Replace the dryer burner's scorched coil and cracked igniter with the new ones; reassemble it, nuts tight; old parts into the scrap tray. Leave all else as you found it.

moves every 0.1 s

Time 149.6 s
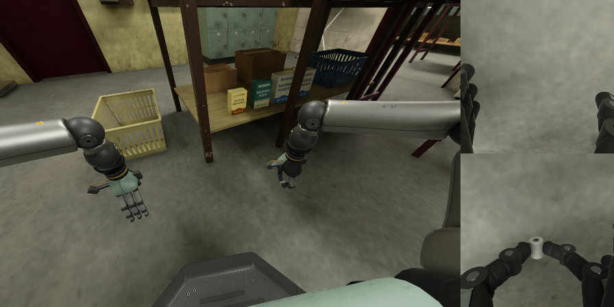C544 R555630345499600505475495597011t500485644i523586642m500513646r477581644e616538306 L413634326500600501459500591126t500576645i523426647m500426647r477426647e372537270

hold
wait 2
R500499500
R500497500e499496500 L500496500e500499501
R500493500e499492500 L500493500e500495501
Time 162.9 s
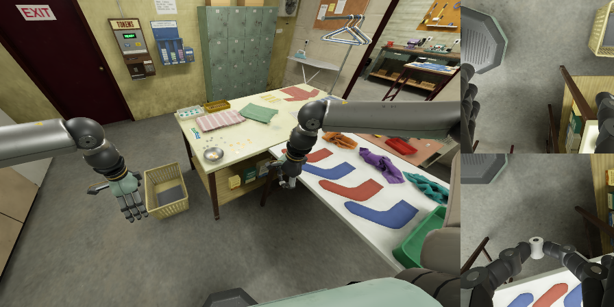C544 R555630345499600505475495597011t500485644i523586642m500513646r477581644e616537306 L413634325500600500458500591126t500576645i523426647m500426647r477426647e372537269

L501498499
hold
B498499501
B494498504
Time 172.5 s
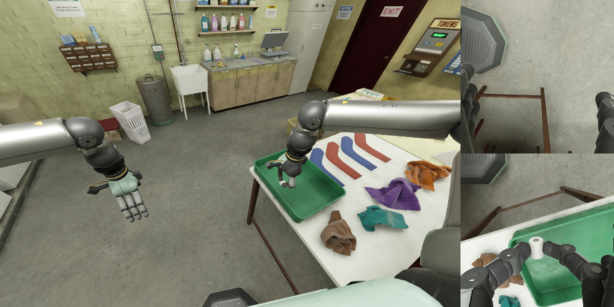C544 R555630345499600505475495597011t500485644i523586642m500513646r477581644e616537306 L413633325500600501459500591126t500576645i523426647m500426647r477426647e372537269

B436469510
B437469510
B439471509
B441472509
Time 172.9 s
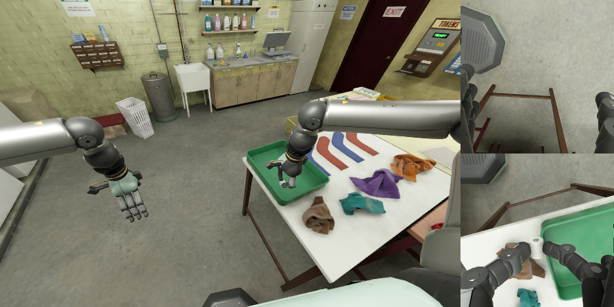C544 R555630345499600505475495597011t500485644i523586642m500513646r477581644e616537306 L413633325500600501458499591126t500576645i523426647m500426647r477426647e372537270

B442472509
B443473510
B446475509
B448476508
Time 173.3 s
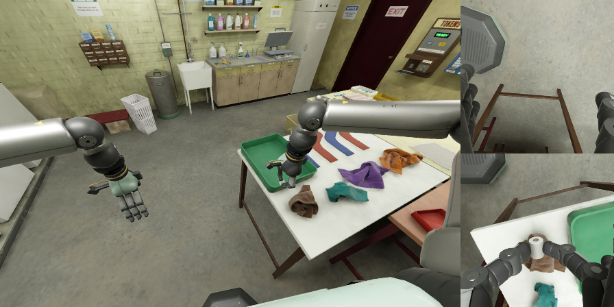C544 R555630345499600505475495597011t500485644i523586642m500513646r477581644e616537306 L413633325500600501459500591126t500576645i523426647m500426647r477426647e372537269

B451476508
B454478507
B456479507
B458480507
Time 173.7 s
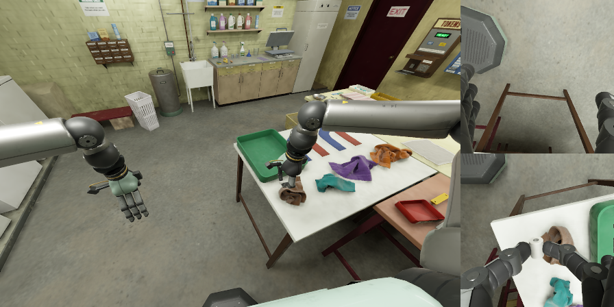C544 R555630345499600505475495597011t500485644i523586642m500513646r477581644e616537306 L413634325500600501458500591126t500576645i523426647m500426647r477426647e372537269

B462482506
B465483505
B469485505
B471487505
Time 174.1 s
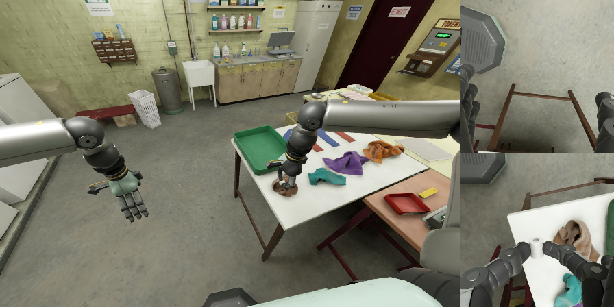C544 R555630345499600505475495597011t500485644i523586642m500513646r477581644e616537306 L413633326500600501458499591126t500576645i523426647m500426647r477426647e372537270

B474488504
B478489503
B481491503
B484493503
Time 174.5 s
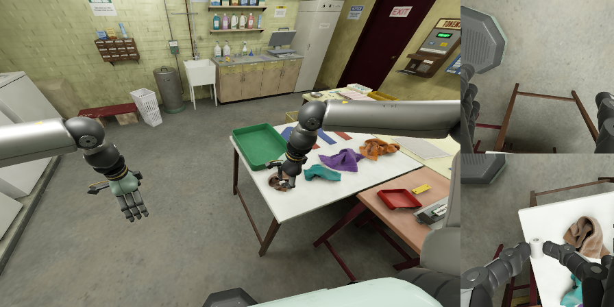C544 R555630345499600505475495597011t500485644i523586642m500513646r477581644e616537306 L413633325500600501459500591126t500576645i523426647m500426647r477426647e372537270

B487494502
B491496502
B494498501
B498499500
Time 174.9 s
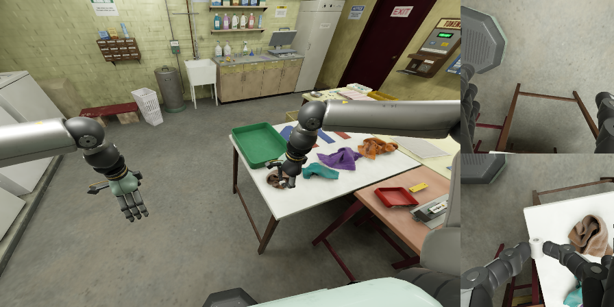C544 R555630345499600505475495597011t500485644i523586642m500513646r477581644e616537306 L413633326500600501458499591126t500576645i523426647m500426647r477426647e372537270

B498497501
B496494503
B492490505
B488486507
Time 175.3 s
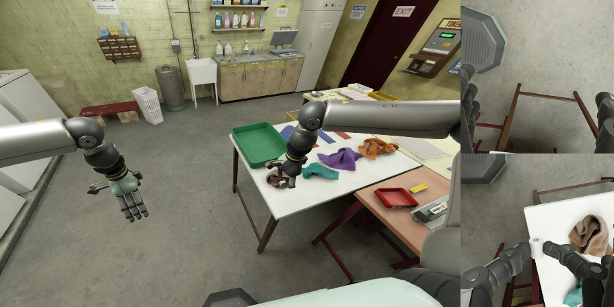C544 R555630344499600504475496597011t500485644i523586642m500513646r477581644e617537305 L414634325501600500459500591126t500576645i523426647m500426647r477426647e373537268

B485482509
B482479511
B479474513
B476470515
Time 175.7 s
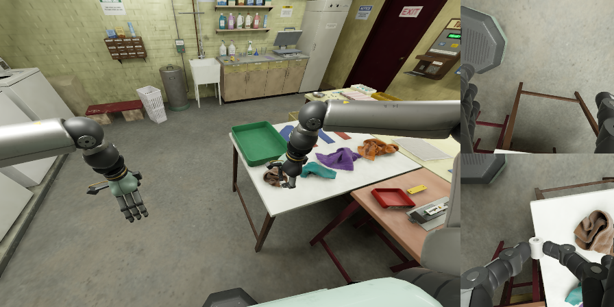C544 R555630345499600505475495597011t500485644i523586642m500513646r477581644e617537305 L414633325500600501459500591126t500576645i523426647m500426647r477426647e373537269

B473467517
B471464518
B469462519
Rt500506498m500493498r500499500 B466457521
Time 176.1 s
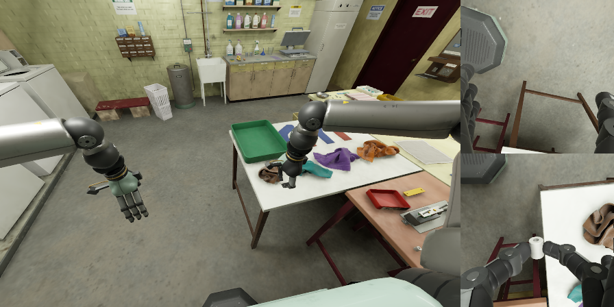C544 R555630344499600505475495597011t500485644i523586642m500513646r477581644e617537305 L414634325500600500459500591126t500576645i523426647m500426647r477426647e373537268

B464455522
B462452524
Rm500492497r500498501 B460451525
B459449526
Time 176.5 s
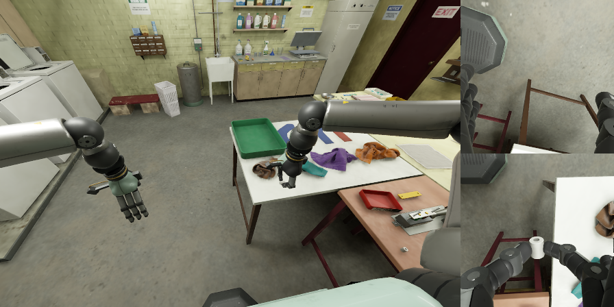C544 R555630345499600505475495597011t500485644i523586642m500513646r477579645e616537306 L413633325500600501459500591126t500576645i523426647m500426647r477426647e372537269

B457445527
B457444528
B455442529
B453441530
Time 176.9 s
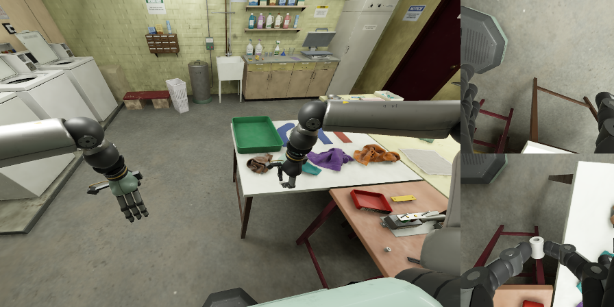C544 R555630345499600505475495597011t500485644i523586642m500513646r477578645e617537305 L414634325501600500459500591126t500576645i523426647m500426647r477426647e373537269

B454443528
B454443528
B453440530
B454441530
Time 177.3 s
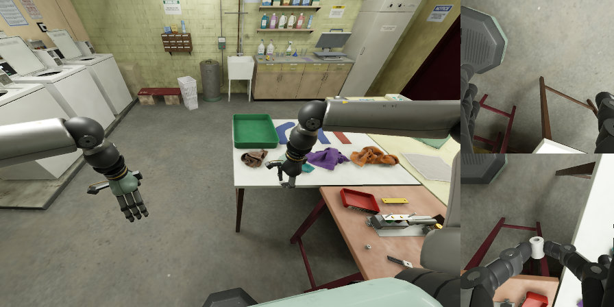C544 R555630345499600505475495597011t500485644i523586642m500513646r477578645e616537306 L414633325500600501458500591126t500576645i523426647m500426647r477426647e372537269

B454442529
B454443529
B456444528
B457445527
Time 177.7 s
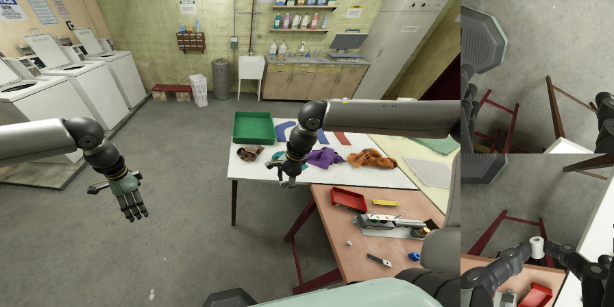C544 R555630345499600505475495597011t500485644i523586642m500513646r477578645e616537306 L413633325500600501459500591126t500576645i523426647m500426647r477426647e372537269

B458447526
B459448526
B461451525
B463453523
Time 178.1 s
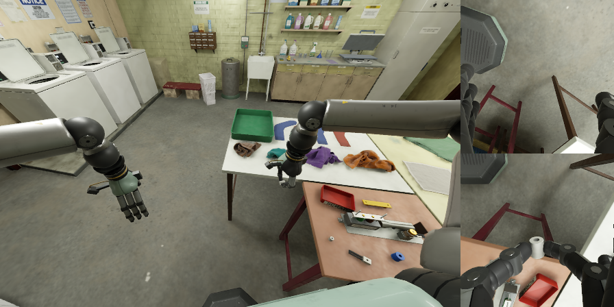C544 R555630345499600505475495597011t500485644i523586642m500513646r477578645e616537306 L413633325500600501459500591126t500576645i523426647m500426647r477426647e372537269

B465456522
B467460520
B469463519
B471465518
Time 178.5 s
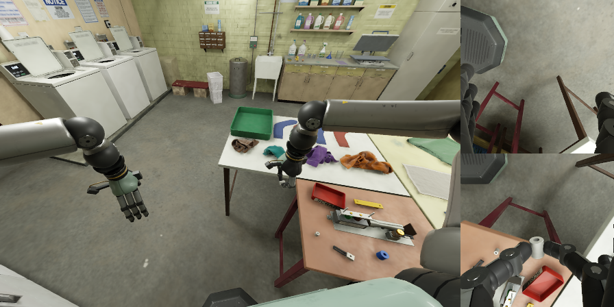C544 R555630345499600505475495597011t500485644i523586642m500513646r477578645e616537306 L413633325500600501458500591126t500576645i523426647m500426647r477426647e372537269

B475468516
B477471514
Rt500505499m500491497 B481476512
B484480510
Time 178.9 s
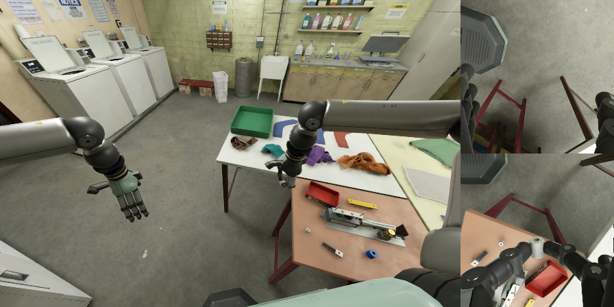C544 R555630345499600505475495597011t500485644i523586642m500513646r477578645e615537306 L413633325500600501458499591126t500576645i523426647m500426647r477426647e371537270

B487484509
B490488506
B493492504
hold
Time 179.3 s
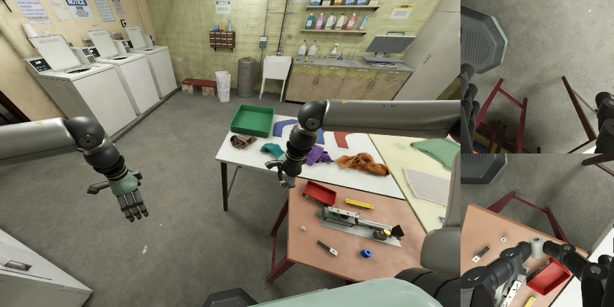C544 R555630345499600505475495597010t500485645i523586642m500513646r477578645e616537306 L413633325500600501458500591126t500576645i523426647m500426647r477426647e372537269

hold
hold
hold
hold
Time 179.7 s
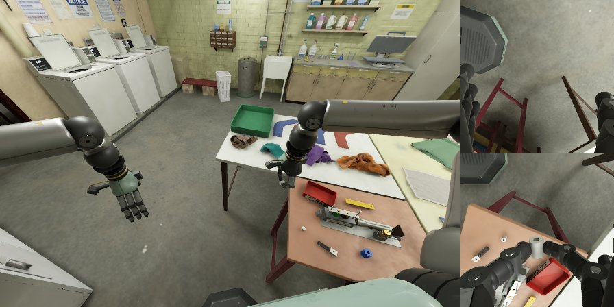C544 R555630345499600505475495597010t500485645i523586642m500513646r477578645e616537305 L414634325500600500459500591126t500576645i523426647m500426647r477426647e373537269

hold
hold
hold
hold
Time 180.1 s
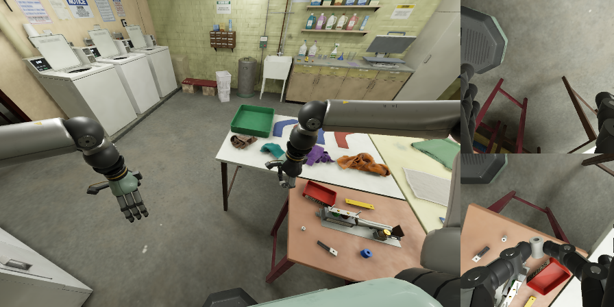C544 R555630345499600505475495597010t500485645i523586642m500513646r477578645e616537306 L413633325500600501459500591126t500576645i523426647m500426647r477426647e372537269

hold
B500499500
B498494500
B495486501
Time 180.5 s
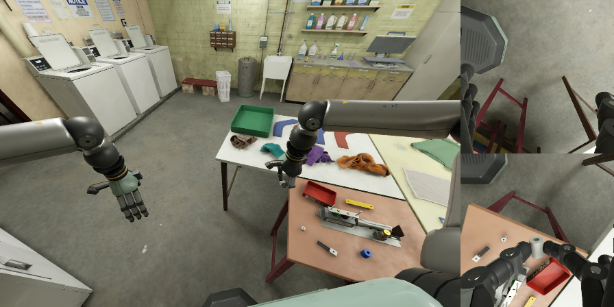C544 R555630345499600505475495597010t500485645i523586642m500513646r477578645e617537305 L414634325500600500459500591126t500576645i523426647m500426647r477426647e373537269

B491475502
B488466503
B484457503
B482450503
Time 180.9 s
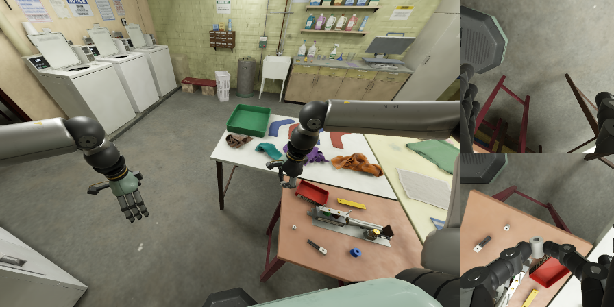C544 R556630344499600505475495597010t500485645i523586642m500513646r477578645e618537305 L415634325501600501459500591126t500576645i523426647m500426647r477426647e374537269

B480445503
B479441504
B478437505
B478437505
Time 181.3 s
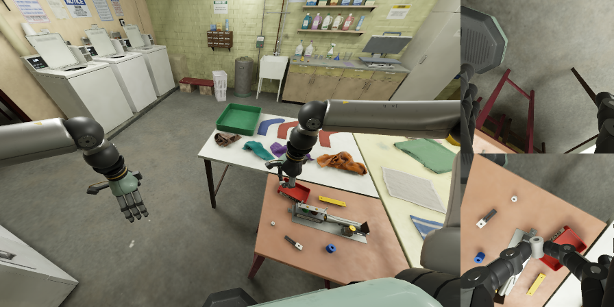C544 R555630345499600505475495597010t500485645i523586642m500513646r477578645e617537306 L414634325500600501458500591126t500576645i523426647m500426647r477426647e373537269

B478437504
B478439504
B479442504
B481446504
